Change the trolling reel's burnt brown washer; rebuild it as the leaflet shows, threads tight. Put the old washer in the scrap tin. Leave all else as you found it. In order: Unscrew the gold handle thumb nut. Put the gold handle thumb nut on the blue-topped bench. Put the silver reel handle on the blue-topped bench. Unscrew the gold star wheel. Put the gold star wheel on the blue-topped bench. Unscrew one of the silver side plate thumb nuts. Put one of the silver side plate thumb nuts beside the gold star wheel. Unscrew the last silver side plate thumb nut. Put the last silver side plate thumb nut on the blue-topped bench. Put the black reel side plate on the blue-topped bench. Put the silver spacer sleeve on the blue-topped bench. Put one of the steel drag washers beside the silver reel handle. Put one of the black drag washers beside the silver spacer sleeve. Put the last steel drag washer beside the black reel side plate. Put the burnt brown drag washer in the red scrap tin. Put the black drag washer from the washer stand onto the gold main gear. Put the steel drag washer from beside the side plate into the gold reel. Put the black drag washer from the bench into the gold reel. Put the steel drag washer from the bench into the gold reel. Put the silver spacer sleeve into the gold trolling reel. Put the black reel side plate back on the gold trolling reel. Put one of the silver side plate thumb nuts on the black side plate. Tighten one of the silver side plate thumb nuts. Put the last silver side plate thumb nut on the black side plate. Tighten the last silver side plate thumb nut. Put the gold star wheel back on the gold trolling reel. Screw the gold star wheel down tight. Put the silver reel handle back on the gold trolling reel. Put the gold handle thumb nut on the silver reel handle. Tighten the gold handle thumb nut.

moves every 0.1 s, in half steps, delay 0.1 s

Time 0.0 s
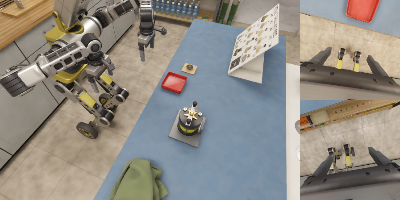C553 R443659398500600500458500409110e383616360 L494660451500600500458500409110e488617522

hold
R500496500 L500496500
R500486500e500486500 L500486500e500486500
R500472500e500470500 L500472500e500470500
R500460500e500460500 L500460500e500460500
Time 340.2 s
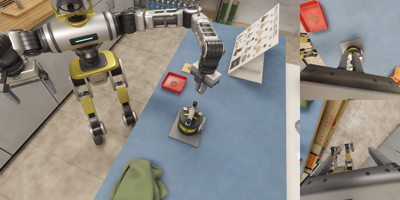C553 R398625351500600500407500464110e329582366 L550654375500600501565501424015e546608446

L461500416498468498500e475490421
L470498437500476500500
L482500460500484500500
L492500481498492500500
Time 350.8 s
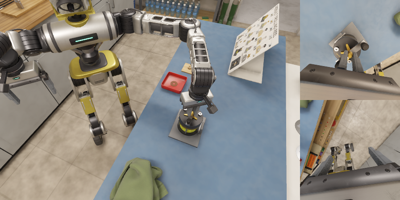C553 R398625351500600500407500464110e329582366 L541664355500600500401500489015e541611427

L500500500500610500500
L500500500500612500500e500496502
L500500500500612500500
L500500500500610500500
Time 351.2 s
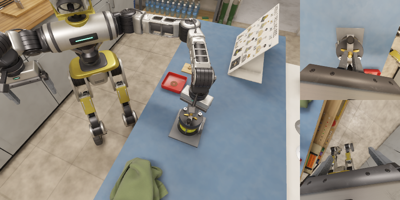C553 R398625351500600500407500464110e329582366 L541664355500600500426500568015e541611427

L500500500500610500500
L500500500500610500500
L500500500500610500500e500496502
L500500500500610500500
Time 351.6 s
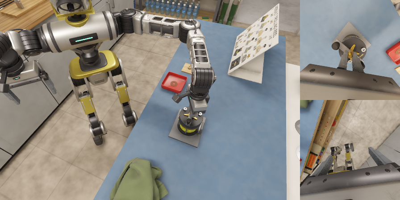C553 R398625351500600500407500464110e329582366 L541664355500600500502500600015e541612427

L500500500500610500500
L500500500500610500500
L500500500500610500500e500496502
L500500500500610500500
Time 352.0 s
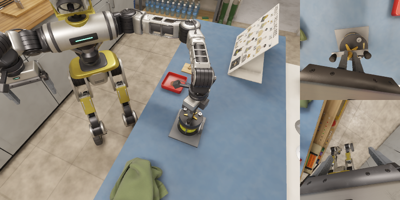C553 R398625351500600500407500464110e329582366 L541664355500600500576500565015e541613427

L500500500500584500500
L500500500500540500500
hold
hold
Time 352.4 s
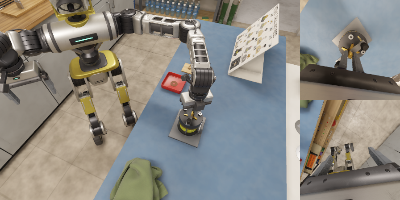C553 R398625351500600500407500464110e329582366 L541664355500600500598500521015e541612427

L500500500500500500510
L500500500500500500508
L500500500500492500500
L500500500500452500500
